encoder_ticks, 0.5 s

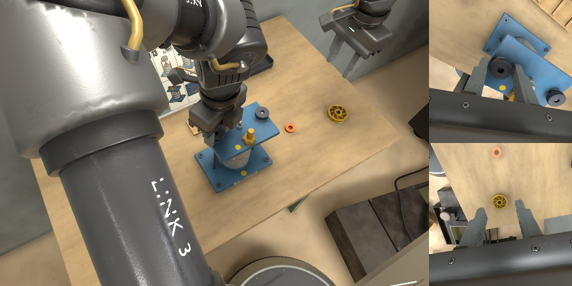R joints 116 36 -118 116 -70 14 77, 481 -261 226, 0 0 -100, 100 0 0, 44. L joints 118 1 -130 106 -46 17 -148, 480 58 185, 0 0 -100, 34 -94 0, 37. Torso joints 787. Camera 200 243 739, 41 -27 -87, -50 -87 3
3368,2454,702,3364,1255,2203,2924,44,3391,2058,571,3251,1528,2246,359,37,787

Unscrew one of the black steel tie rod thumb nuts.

3368,2453,702,3364,1255,2203,2924,44,3392,2058,572,3250,1528,2247,358,18,787
